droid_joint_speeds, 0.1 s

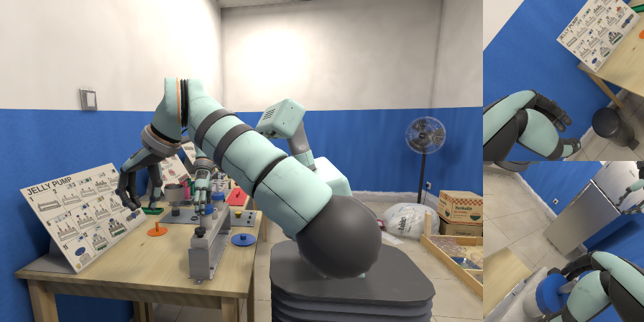R joints 106 38 -51 107 124 -88 30, 416 80 186, -2 0 -100, 0 100 0, 66, tips 12 0 104, 18 79 105, 4 78 105. L joints 110 117 -52 112 141 -104 56, 435 389 309, 0 1 -100, -100 9 0, 20, tips 12 -23 104, 17 -56 106, 3 -55 105. Torso joints 120. Base. Camera 190 802 467, 15 -97 -18, -99 -15 -2

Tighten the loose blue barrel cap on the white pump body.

[0.05, -0.10, -0.05, -0.02, -0.07, 0.04, 0.08, 0.18, 0.000, 0.000, 0.000, 0.000, 0.000, 0.000, 0.000, 0.000, 0.000, 0.00, 0.00, 0.00, 0.00, 0.00, 0.00, -0.01, 0.76, 0.000, 0.000, 0.000, 0.000, 0.000, 0.000, 0.000, 0.000, 0.000, 0.000, 0.000, 0.000, 0.00]
